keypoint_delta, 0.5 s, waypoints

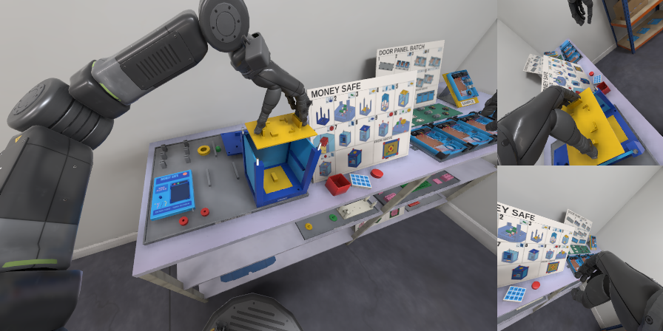R 429 169 264, 14 96 22, 50 -26 82, 20, tips 15 29 124, 21 64 125, 4 64 125, -13 65 121, -28 67 109. L 71 222 339, 3 100 -1, -96 3 -29, 96, tips 14 12 123, 21 -102 126, 5 -99 125, -12 -99 122, -27 -97 106. Base. Head 12 38. Camera 472, -2 73 69, 100 3 0

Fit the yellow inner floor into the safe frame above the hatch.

R500500500502499504498501497t500500500i500499500m500500500r500500500l500500500 L510526502495492500468508492t500483504i500508502m500506500r500503501l500500499 B500500500
